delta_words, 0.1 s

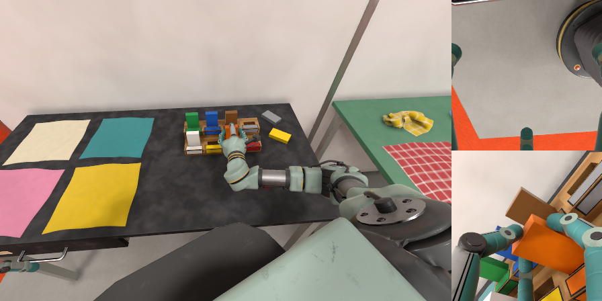R 25 533 580, -8 6 100, 6 100 -6, 39, tips 0 -13 147, 31 16 149, -30 16 149. L -501 498 52, 0 100 0, 88 0 48, 142, tips 0 82 147, 71 -41 147, -71 -41 147. Base. Head -28 49. Camera 1450, 0 75 66, 100 0 0

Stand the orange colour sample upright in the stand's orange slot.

R right 1 down 4 tipleft 1 close 15t500503499i489497498m511497498 L right 0
